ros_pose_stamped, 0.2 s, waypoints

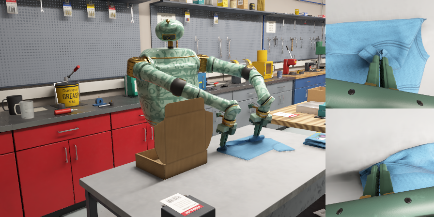R 437 51 32, -28 -2 -96, -12 99 1, 4. L 481 272 59, -32 9 -94, 28 96 -1, 4. Base. Camera 1516 -1028 525, -82 54 -19, 55 83 -4
right_pose: {position: {x: 0.4374, y: 0.0507, z: 0.0325}, orientation: {x: 0.058, y: -0.988, z: 0.003, w: 0.143}}
right_gripper: {position: 0.0042}
left_pose: {position: {x: 0.4812, y: 0.2719, z: 0.0594}, orientation: {x: -0.141, y: -0.976, z: -0.021, w: 0.165}}
left_gripper: {position: 0.0044}
base: {forward: 0.0000, left: 0.0000, turn_left: 0.000}

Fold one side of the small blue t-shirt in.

right_pose: {position: {x: 0.4398, y: 0.0497, z: 0.0260}, orientation: {x: 0.058, y: -0.988, z: 0.003, w: 0.144}}
right_gripper: {position: 0.0053}
left_pose: {position: {x: 0.4877, y: 0.2725, z: 0.0398}, orientation: {x: -0.154, y: -0.974, z: -0.023, w: 0.165}}
left_gripper: {position: 0.0065}
